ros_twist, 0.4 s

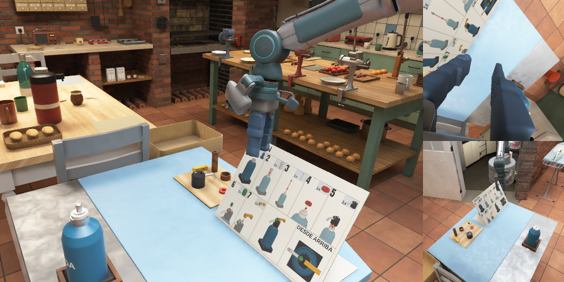R 332 -592 1141, 15 5 -99, 94 31 16, 41. Base. Camera 900 -73 1496, -59 -71 -40, -78 63 3

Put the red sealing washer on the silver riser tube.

twist: {linear: {x: -0.001, y: -0.001, z: 0.000}, angular: {x: 0.00, y: 0.00, z: 0.00}}
gripper: {position: 0.041}
cmd_vel: {linear: {x: -0.181, y: -0.016}, angular: {z: 0.083}}
